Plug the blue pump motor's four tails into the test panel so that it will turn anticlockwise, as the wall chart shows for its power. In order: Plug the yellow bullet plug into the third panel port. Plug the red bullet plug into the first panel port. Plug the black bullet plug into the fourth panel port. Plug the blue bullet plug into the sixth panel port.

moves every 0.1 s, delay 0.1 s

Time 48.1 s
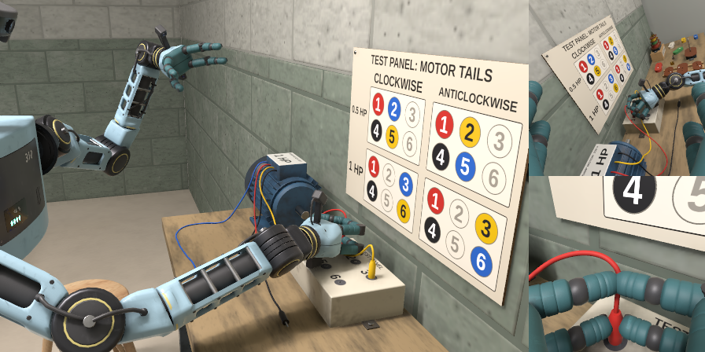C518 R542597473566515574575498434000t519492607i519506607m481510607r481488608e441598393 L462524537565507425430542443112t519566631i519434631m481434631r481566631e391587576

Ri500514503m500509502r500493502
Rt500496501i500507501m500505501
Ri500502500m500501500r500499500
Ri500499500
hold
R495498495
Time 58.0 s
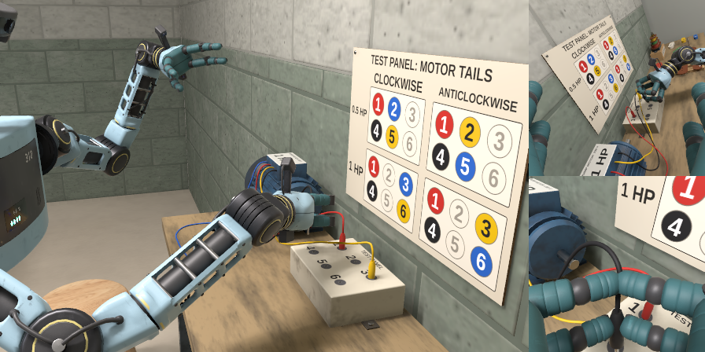C518 R525583467551519584586492450000t519496608i519506608m481510607r481490607e438599380 L462524537565507425430542443112t519566631i519434631m481434631r481566631e391587576

R505514502517508497500
R504512501513506497500
R502508501509504498500
R501504500
hold
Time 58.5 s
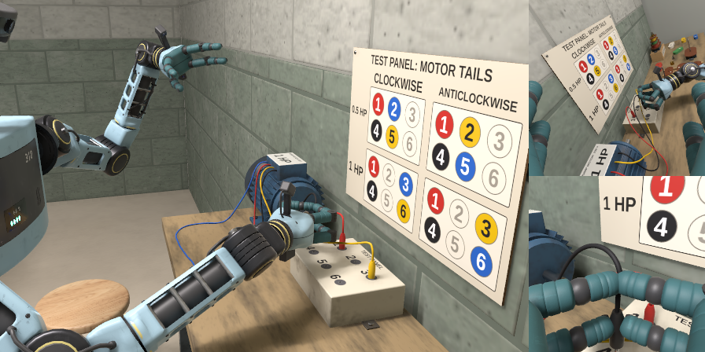C518 R527587468558502582582500442000t519496608i519506608m481510607r481490607e433607383 L462524537565507425430542443112t519566631i519434631m481434631r481566631e391587576

hold
hold
R499506500
R500512500499500499500
R500515500
R500513500
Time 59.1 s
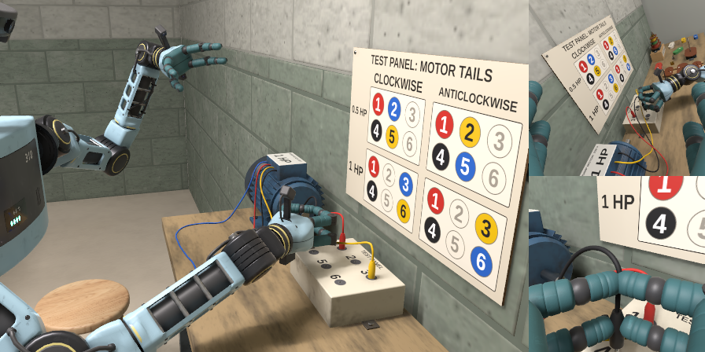C518 R527590468558502581581499442000t519496608i519506608m481510607r481490607e432608384 L462524537565507425430542443112t519566631i519434631m481434631r481566631e391587576

R499512500
R499511499
R499511499
R499510499
R499512499
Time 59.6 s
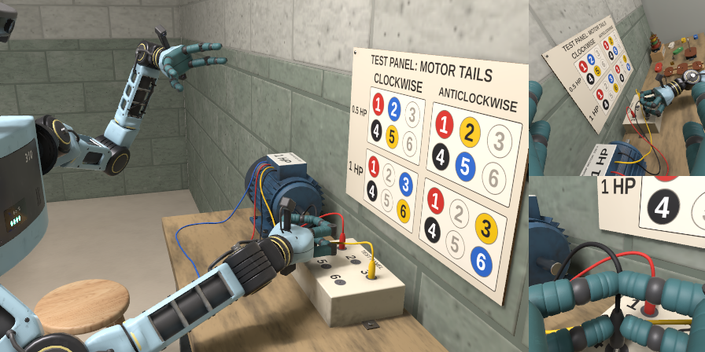C518 R527595469558502581581498442000t519496608i519506608m481510607r481490607e431609385 L462523537565507425430542443112t519566631i519434631m481434631r481566631e391587576

R499511499
R499511499
R500511499
R500506500
R500501499
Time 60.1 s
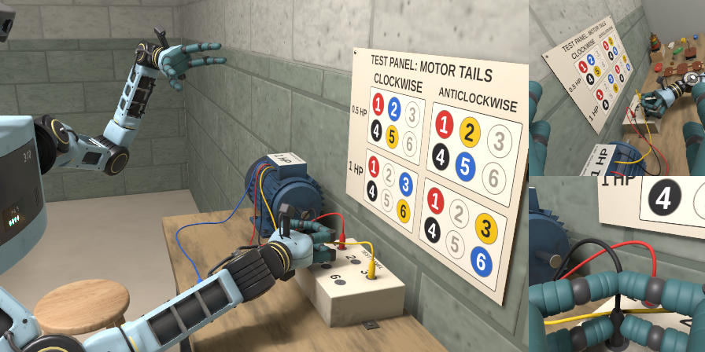C518 R527597468558502581581498442000t519496608i519506608m481510607r481490607e431610385 L462524537565507425430542443112t519566631i519434631m481434631r481566631e391587576

R499500499
R499498499
hold
hold
hold
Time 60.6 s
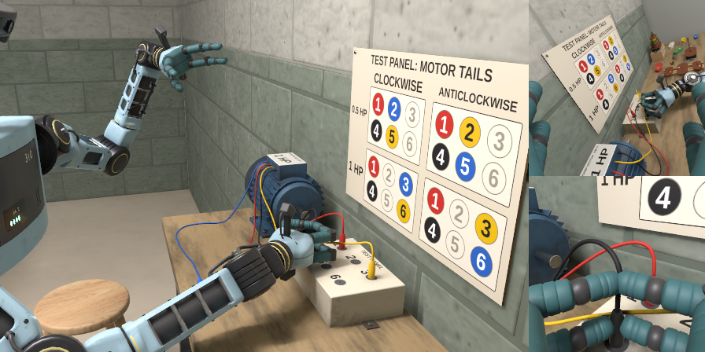C518 R527597468558503581581499442000t519496608i519506608m481510607r481490607e431610385 L462524537565507425430542443112t519566631i519434631m481434631r481566631e391587576

R499499499t500511491
R499500499t500505494i500489490m500489491r500511491
Rt500495499i500501497m500499498r500501498
Rt500489501i500511501m500507502r500493502
Rt500487502i500513502m500508502r500492502
Rt500489502i500512502m500508502r500492502
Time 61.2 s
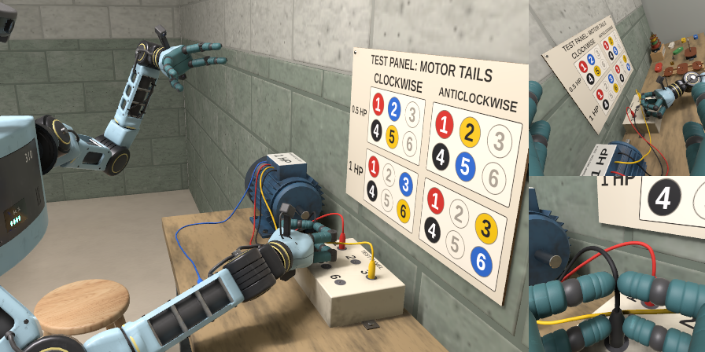C518 R527597468558502581581498442010t519487608i519513608m481514608r481486608e431610385 L462524537565507425430542443112t519566631i519434631m481434631r481566631e391587576

Rt500495501i500506501m500505501r500495501
Ri500501500m500502500r500498500
hold
Rm500499500r500501500
R496498495499500500500
R490496487498499500500
R480493480494497501500
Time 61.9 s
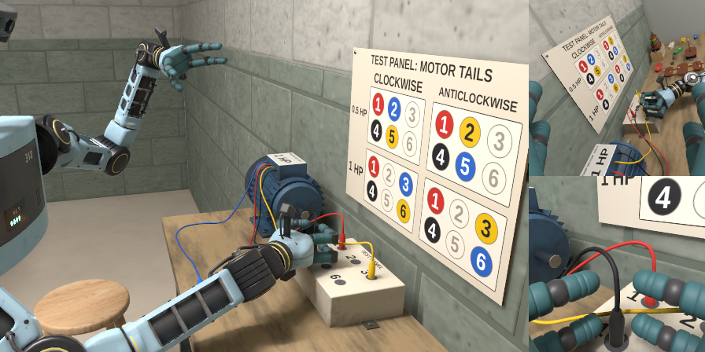C518 R527597468558503581581498442020t519482609i519518609m481518609r481482609e430610383 L462524537565507425430542443112t519566631i519434631m481434631r481566631e391587576

R470491477489495502500e492495466
R462490479484493503500
R457490482481491505500
R454490484479490505500
R452491485477489506500
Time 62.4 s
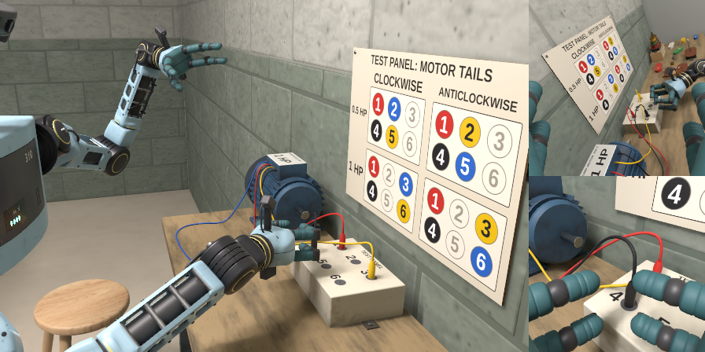C518 R514594460551520583586491449020t519482609i519518609m481518609r481482609e427606368 L462524537565507424430542443112t519566631i519434631m481434631r481566631e391587576

R452492486476489506500
R453494486476489506500
R455497487477489506500
R456501487477489506500
R458505488477489506500
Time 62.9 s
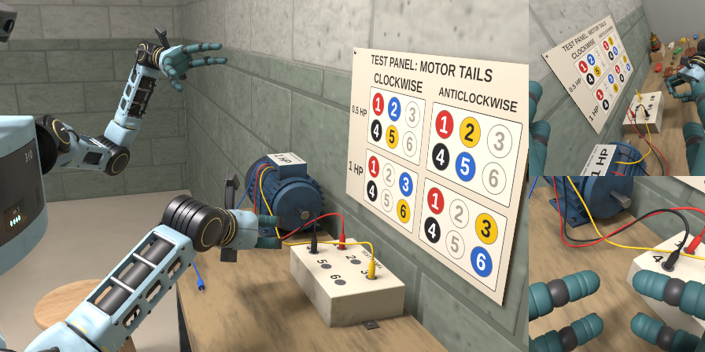C518 R494592454537550578593484466020t519482609i519518609m481518609r481482609e428596358 L462524537565507424430542443112t519566631i519434631m481434631r481566631e391587576

R460509489476489506500
R462513490476489506500
R464516490476489506500
R466518491477490505500
R468518491478490505500
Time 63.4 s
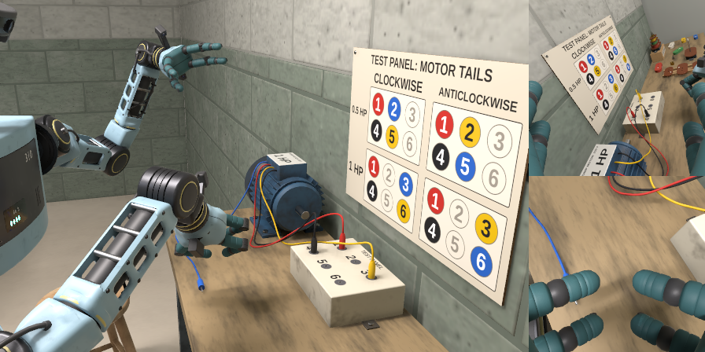C518 R478598449522576562597483486020t519482609i519518609m481518609r481482609e431589356 L462524537565507425430542443112t519566631i519434631m481434631r481566631e391587576

R472515493481492505500
R478511494485493504500
R485507496490495503500
R492504497
hold
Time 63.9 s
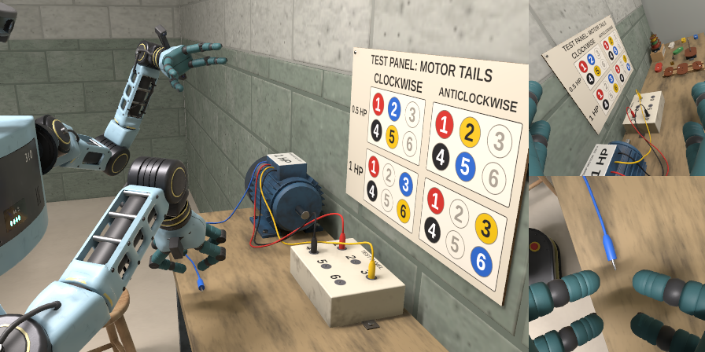C518 R469603447513588545599486499020t519482609i519518609m481518609r481482609e434587358 L462524537565507425430542443112t519566631i519434631m481434631r481566631e391587576

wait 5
R499500500
hold
hold
R499500499
hold
hold
R499502503497499500500
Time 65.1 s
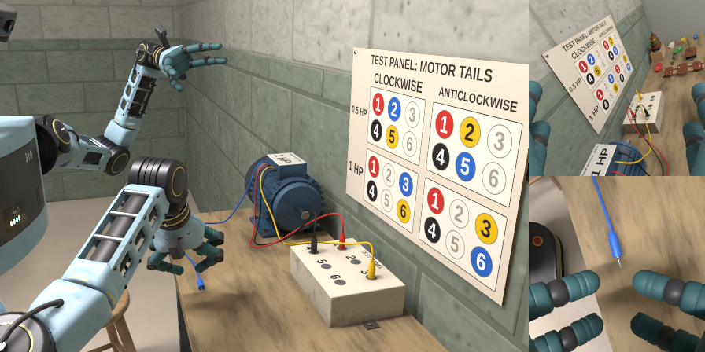C518 R469604446512589544599486500020t519482609i519518609m481518609r481482609e434587358 L462524537565507425430542443112t519566631i519434631m481434631r481566631e391587576

R499506509493497501500
R500510516488494502500
R500514522484492503500
R500516526481491503500
R500517529480490503500
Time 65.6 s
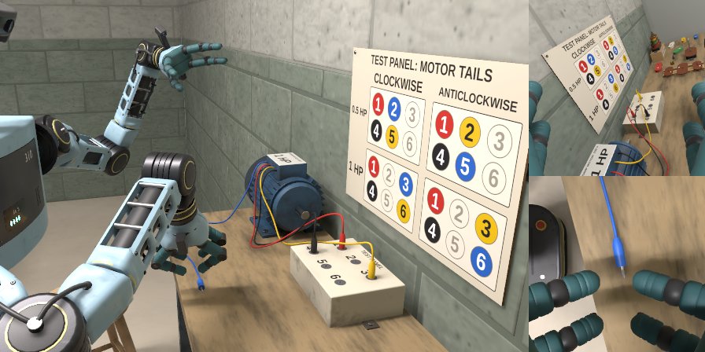C518 R469608453506595529599491510020t519482609i519518609m481518609r481482609e442585370 L462524537565507425430542443112t519566631i519434631m481434631r481566631e391587576

R499518530479490503500e523481551
R499519528480490503500e520475549
R499524522483492502500e514477539
R500528515488495501500
R500528508494497500500
